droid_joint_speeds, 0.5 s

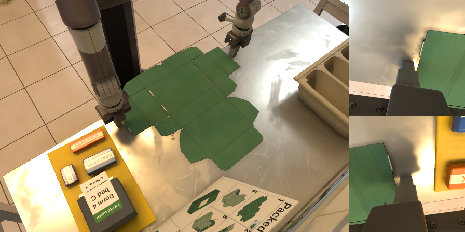R joints 13 54 21 93 -5 11 -8, 431 -274 12, 0 -2 -100, 1 -100 2, 0. L joints 13 53 22 94 -5 10 -8, 424 276 12, 0 2 -100, 1 -100 -2, 0. Torso joints 833. Base. Camera 839 -371 776, -36 31 -88, 60 80 4

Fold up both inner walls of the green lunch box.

[-0.05, -0.01, 0.01, 0.01, -0.04, -0.01, 0.09, 1.00, -0.04, -0.01, 0.01, 0.01, -0.01, -0.01, 0.05, 1.00, 0.000, 0.000, 0.000, 0.000]
